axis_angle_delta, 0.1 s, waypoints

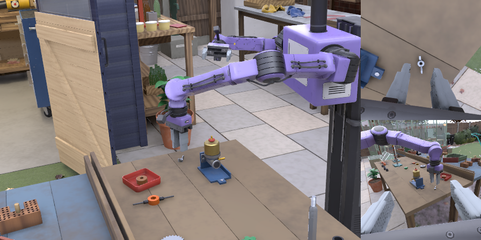R 397 -253 1059, 33 94 -7, 94 -33 11, 94. L 630 151 843, 1 1 -100, 49 -87 0, 36. Camera 822 1690 1543, -12 -93 -36, -99 15 -6

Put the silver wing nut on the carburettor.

right position: 0.0 0.1 0.0; rotation: 0.13 -0.33 0.94 0.1
left position: 0.0 -0.1 -0.8; rotation: -0.32 0.61 0.72 1.3
